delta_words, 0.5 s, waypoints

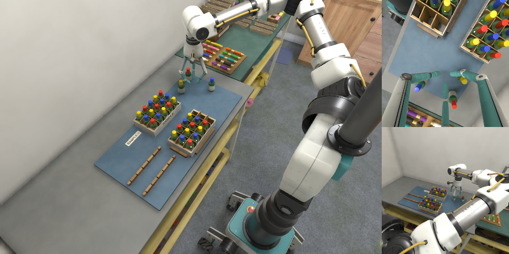R 8 726 817, 0 100 -1, -84 0 55, 30, tips 0 -21 199, 18 11 199, -19 11 199. Base. Camera 1666, 0 80 60, 100 0 0

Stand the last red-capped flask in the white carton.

R left 24 down 8 away 118 tipaway 1 open 1t500500500i500500500m500500500 B500500500
